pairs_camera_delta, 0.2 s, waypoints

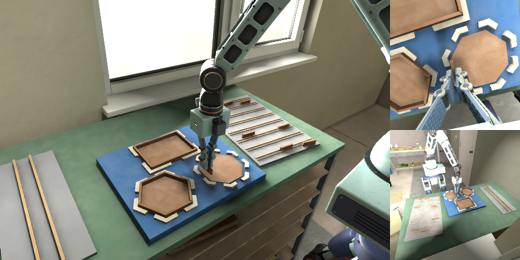R 36 97 834, -3 83 56, 82 -30 49, 5. Base. Camera 620, 4 -83 -55

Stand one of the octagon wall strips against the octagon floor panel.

position x=-4 y=+2 z=-3 rotation rx=-0.2 ry=-1.4 rz=-0.4 grip=-5 | base forward=+0 left=+0 turn_left=+0.0
